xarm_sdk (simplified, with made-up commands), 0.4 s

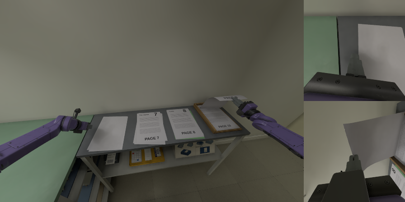R 619 -664 1098, 100 0 7, 7 0 -100, 2. L 669 355 931, 55 -15 -82, -27 -96 0, 0. Base. Camera 136 -13 1507, 80 -12 -59, -15 -99 0
right.set_servo_cartesian([619.2, -664.0, 1098.3, -86.1, -0.1, -89.8])
right.set_gripper_position(15)
left.set_servo_cartesian([668.7, 355.1, 930.7, -180.0, -34.9, -15.5])
left.set_gripper_position(0)
base.move(0.0, 0.0, 0.0)

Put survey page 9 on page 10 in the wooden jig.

right.set_servo_cartesian([538.3, -661.7, 1011.4, -91.3, -0.2, -88.8])
right.set_gripper_position(0)
left.set_servo_cartesian([668.8, 355.4, 930.1, -180.0, -34.9, -15.5])
